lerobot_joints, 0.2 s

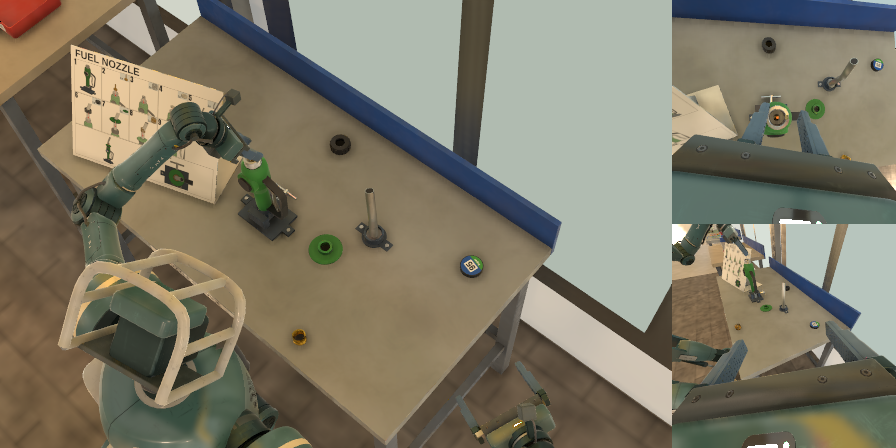R joints 21 54 14 94 -62 90 -64, 451 -337 328, 32 89 -33, 94 -27 19, 110. L joints 35 62 -6 109 -112 96 14, 488 397 285, 51 -10 -85, -14 -99 3, 40. Torso joints 342. Base. Camera -38 -640 1826, 29 43 -86, 74 -67 -8
{"right_j1.pos": 21.0, "right_j2.pos": 53.8, "right_j3.pos": 13.6, "right_j4.pos": 94.4, "right_j5.pos": -62.4, "right_j6.pos": 89.5, "right_j7.pos": -64.4, "right_grip.pos": 100, "left_j1.pos": 35.3, "left_j2.pos": 61.5, "left_j3.pos": -6.1, "left_j4.pos": 109.1, "left_j5.pos": -112.2, "left_j6.pos": 96.1, "left_j7.pos": 14.2, "left_grip.pos": 36, "t1.pos": 342.3, "forward.pos": 0.0, "left.pos": 0.0, "turn_left.pos": 0.0}

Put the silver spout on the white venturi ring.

{"right_j1.pos": 21.0, "right_j2.pos": 53.8, "right_j3.pos": 13.6, "right_j4.pos": 94.3, "right_j5.pos": -62.4, "right_j6.pos": 89.5, "right_j7.pos": -64.4, "right_grip.pos": 100, "left_j1.pos": 48.8, "left_j2.pos": 56.1, "left_j3.pos": -15.5, "left_j4.pos": 102.1, "left_j5.pos": -108.6, "left_j6.pos": 101.1, "left_j7.pos": 22.7, "left_grip.pos": 40, "t1.pos": 342.4, "forward.pos": 0.0, "left.pos": 0.0, "turn_left.pos": 0.0}
